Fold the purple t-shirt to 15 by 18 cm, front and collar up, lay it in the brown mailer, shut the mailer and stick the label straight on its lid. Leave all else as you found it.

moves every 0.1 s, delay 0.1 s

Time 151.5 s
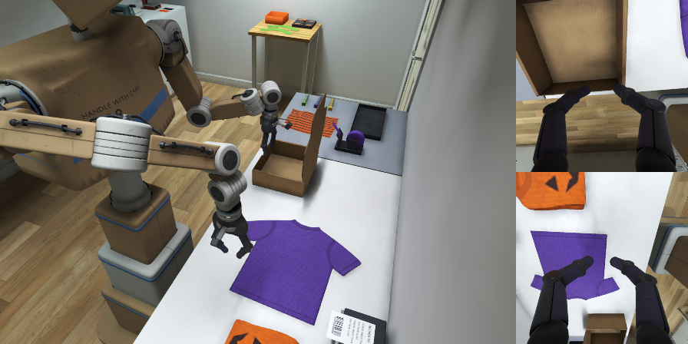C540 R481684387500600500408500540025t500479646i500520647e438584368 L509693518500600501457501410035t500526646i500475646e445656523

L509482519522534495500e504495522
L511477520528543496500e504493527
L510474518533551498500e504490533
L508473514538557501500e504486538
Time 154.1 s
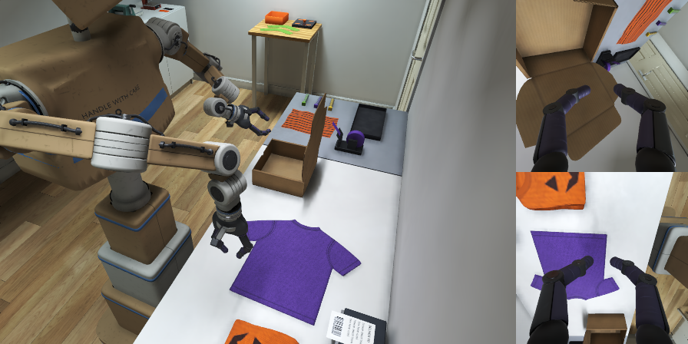C540 R481684387500600500408500540025t500479646i500520647e438584368 L507675530578552536490454588035t500526646i500475646e448633566

L498508484498504504500
L497515473496507507500e510506489
L496520460494510510500e514506486
L495523448493514513500e518507481
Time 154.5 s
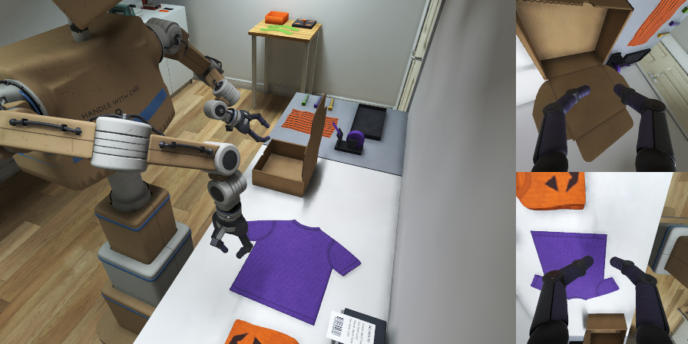C540 R481684387500600500408500540025t500479646i500520647e438584368 L506680522576559528500457590035t500526646i500475646e449635563

L492524437492518515500e521508476
L488523427491522517500e525506472
L484520418491526518500e529503468
L478514413492530517500e534499464
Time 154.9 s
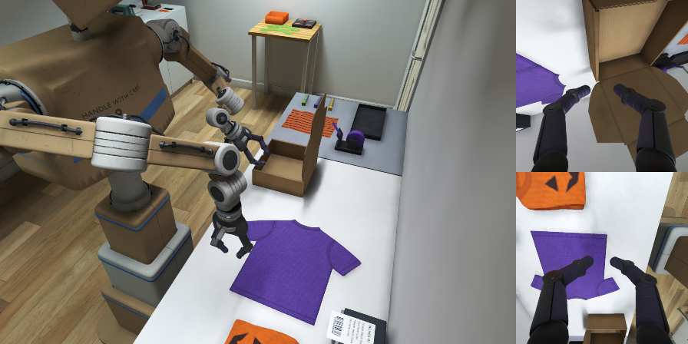C540 R481684387500600500408500540025t500479646i500520647e438584368 L503691494565576502532470590035t500526646i500475646e457638553

L472508412493534516500e537494461
L467503417496537515500e539487458
L465498426498539513500e539480457
L465495438501539511500e538473457
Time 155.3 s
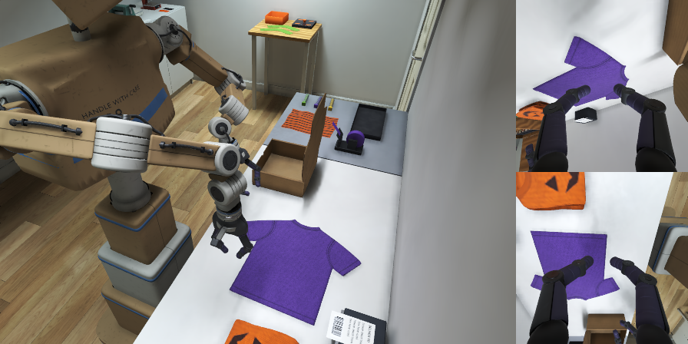C540 R481684387500600500408500540025t500479646i500520647e438584368 L491695458540587470575488565035t500526646i500475646e471637537

R498499500 L466494451504539510500e536467456
L472494467507538507500e531461458
L480494482510535505500e527457461
L489493493512532503500e523453462
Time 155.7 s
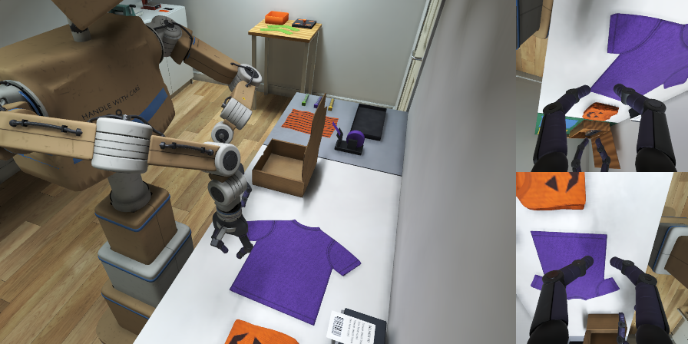C540 R481684387500600500408500540025t500479646i500520647e438584368 L478694440511592463599495515035t500526646i500475646e486625519

L499492503514527501500e517453465
L508490510514523500500e512453469
L514488514514519499500e508455474
L518487516514515499500e504458476
